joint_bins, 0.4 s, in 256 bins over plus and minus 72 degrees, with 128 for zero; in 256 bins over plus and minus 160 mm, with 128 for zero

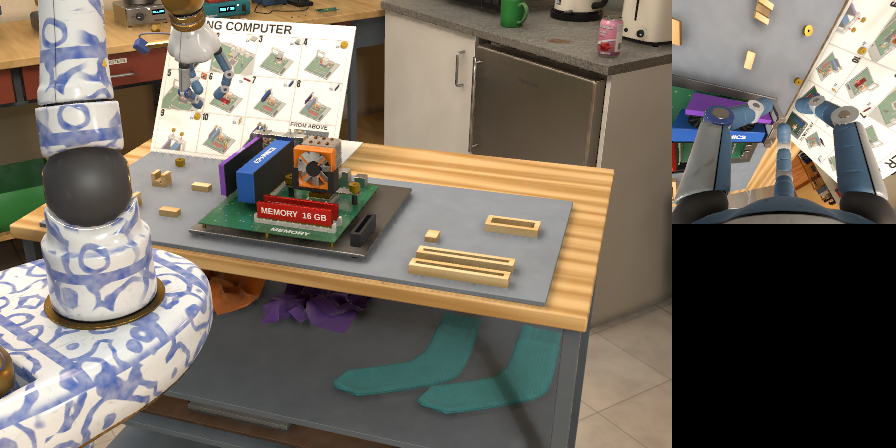R joints -57 17 -28 101 13 43 7, 494 286 193, 29 19 -94, 91 25 33, 31, tips 0 -24 147, 20 12 147, -20 11 146. Torso joints 569. Base. Camera -478 -904 638, 67 60 -43, 66 -75 -2

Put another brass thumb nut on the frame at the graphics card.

129 130 128 126 129 129 128 56 128 128 128 128 128 128 128 128 128 128 126 133 128
